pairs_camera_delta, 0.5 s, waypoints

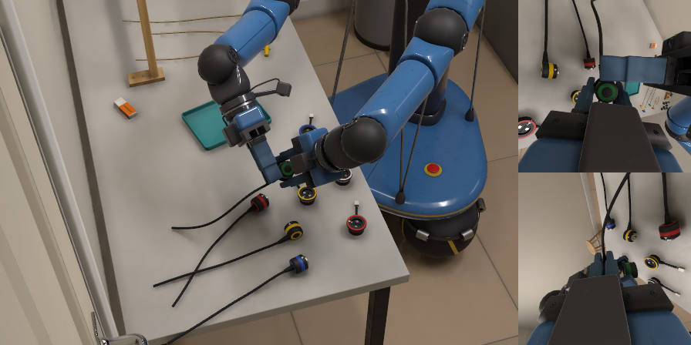R 24 5 1559, 44 90 -2, -17 10 98, 8. L 48 -3 1598, -56 22 80, -32 -95 4, 37. Camera 1311, -4 -66 -75

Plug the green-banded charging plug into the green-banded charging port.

R: position x=-2 y=+0 z=+17 rotation rx=-2.0 ry=-2.0 rz=+0.3 grip=-8 | L: position x=+0 y=+0 z=+0 grip=-36
